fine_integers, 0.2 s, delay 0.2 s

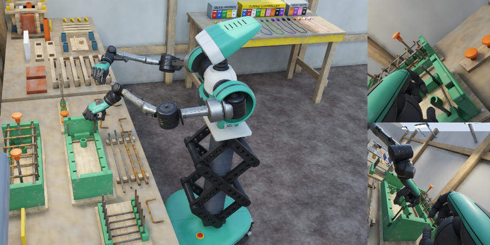R 578 -302 240, 26 51 -82, 37 73 57, 9, tips 18 30 106, 18 64 108, 6 43 74, -10 40 66, -21 39 60. L 629 -113 140, 15 -1 -99, -99 -3 -15, 16, tips 17 -25 106, 17 -69 107, 7 -43 74, -10 -40 66, -21 -39 59. Base. Camera 696 1618 1284, -25 -80 -55, -97 25 7
57773,-30174,23980,6592,27942,8810,931,1758,2950,10629,1768,6437,10767,636,4327,7412,-969,4018,6630,-2113,3933,5983,62947,-11272,14030,-21775,21224,-1722,1587,1686,-2500,10610,1715,-6855,10736,651,-4318,7396,-962,-3978,6627,-2135,-3913,5914,0,0,0

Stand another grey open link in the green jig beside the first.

57736,-30145,23972,6591,27942,8806,914,1761,2972,10614,1776,6437,10718,635,4320,7413,-971,4019,6636,-2089,3942,5982,61988,-6976,17714,-21776,21244,-1710,1646,1679,-2499,10609,1717,-6862,10732,651,-4404,7341,-957,-3980,6649,-2099,-3913,5881,2,-5,1
